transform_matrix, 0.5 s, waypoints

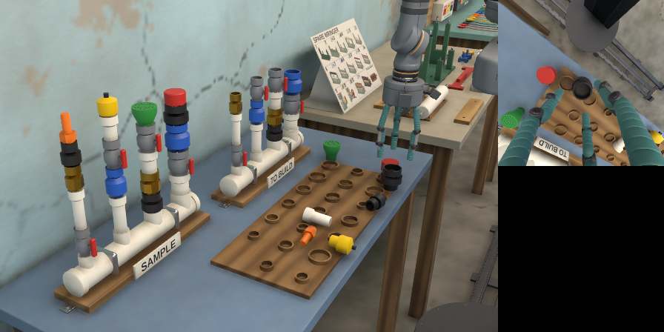R 325 120 882, 0 3 -100, -99 16 0, 74. Base. Camera -55 1526 1504, 46 -78 -43, -86 -51 0
matrix: -0.161 -0.987 0.003 0.325 -0.986 0.161 0.032 0.120 -0.032 0.002 -0.999 0.882; gripper: 0.074
base: 0.000 0.000 0.000

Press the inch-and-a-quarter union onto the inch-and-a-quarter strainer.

matrix: -0.160 -0.987 0.005 0.321 -0.987 0.160 0.011 0.123 -0.011 -0.003 -1.000 0.872
